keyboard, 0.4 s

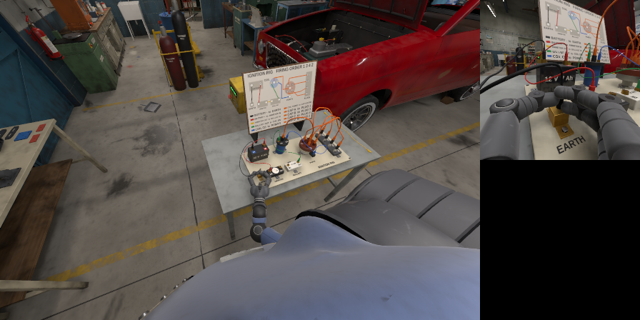R 124 838 559, 9 1 100, 100 -1 -9, 0, tips 0 -12 160, 15 0 156, -15 13 162. Base. Camera 1722, 0 79 62, 100 0 0

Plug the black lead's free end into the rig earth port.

> a1 r1 w1 l1 z13 thumb 0 -9 -1 index 0 14 1 middle 0 10 -1
